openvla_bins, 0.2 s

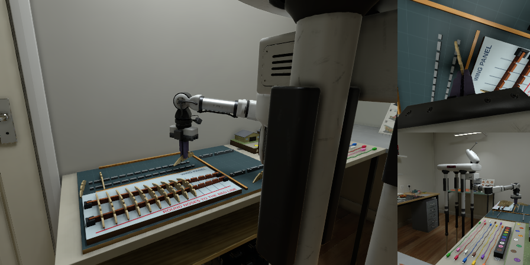R -60 93 882, 0 97 25, 85 13 -50, 4. Base. Camera 388, 0 -97 -24

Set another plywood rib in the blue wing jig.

134 133 107 128 201 146 0 128 128 128
